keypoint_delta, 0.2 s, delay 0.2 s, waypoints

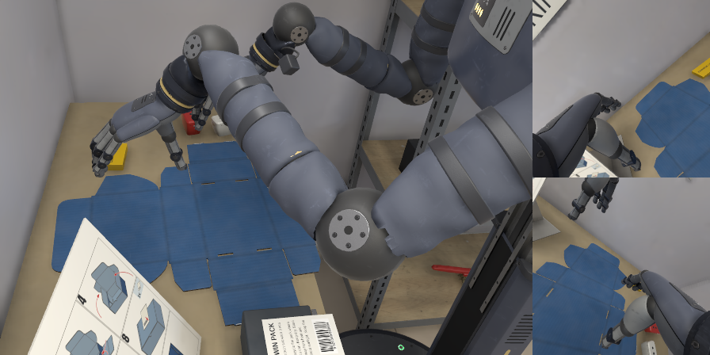R -28 514 799, 0 100 0, -100 0 -10, 96, tips 15 -12 123, 21 106 124, 4 106 125, -13 107 122, -28 104 102. L -154 475 611, 0 100 0, 100 0 4, 96, tips 15 12 123, 21 -106 124, 4 -106 125, -13 -107 122, -28 -104 102. Base. Camera 723, 5 63 78, 100 -8 0

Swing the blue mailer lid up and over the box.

R501538500499500499499499499t500500500 L501539500 B500500500
